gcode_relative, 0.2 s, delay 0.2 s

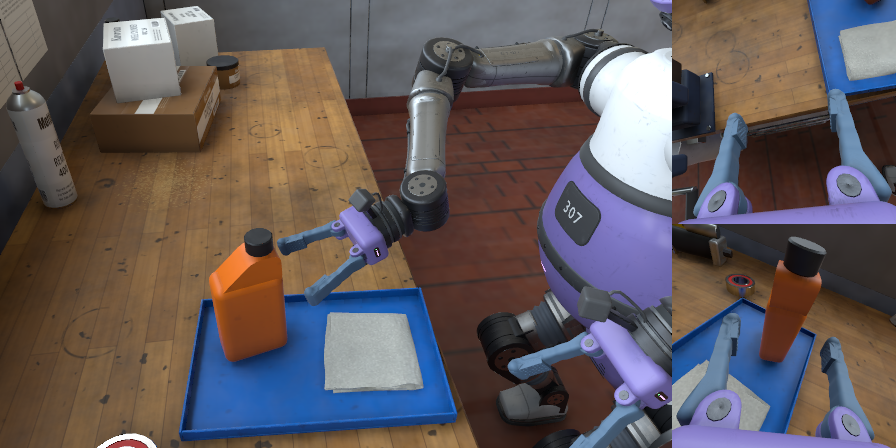R 675 139 128, 92 25 -30, 26 -97 0, 100. L 442 421 145, 71 0 -71, 0 -100 0, 100. Camera 709 722 645, -12 -79 -60, -99 15 0

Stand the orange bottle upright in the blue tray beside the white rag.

T1 G91 G1 X-34.1 Y-19.2 Z19.8 A0.0 B0.0 C0.0 S100.0
T2 G91 G1 X0.0 Y-0.1 Z0.0
